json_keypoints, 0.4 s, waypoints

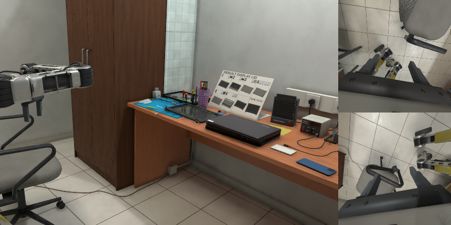R 394 -110 902, 0 2 -100, -100 7 0, 80. L 310 222 963, 0 0 -100, 71 -71 0, 80. Base. Camera -771 -843 1320, 95 9 -29, 11 -99 4
{"right": {"points": [394.3, -112.3, 1022.0, 444.0, -112.8, 901.8, 344.1, -106.3, 902.2]}, "left": {"points": [309.8, 221.9, 1082.9, 344.9, 186.0, 962.9, 274.2, 257.0, 962.8]}, "base": [0.0, 0.0, 0.000]}

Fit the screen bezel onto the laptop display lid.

{"right": {"points": [394.3, -112.3, 1022.1, 443.8, -113.4, 901.9, 344.0, -105.9, 902.3]}, "left": {"points": [310.7, 220.1, 1082.7, 345.8, 185.4, 962.3, 274.8, 256.2, 963.0]}, "base": [0.4, 0.0, 0.188]}
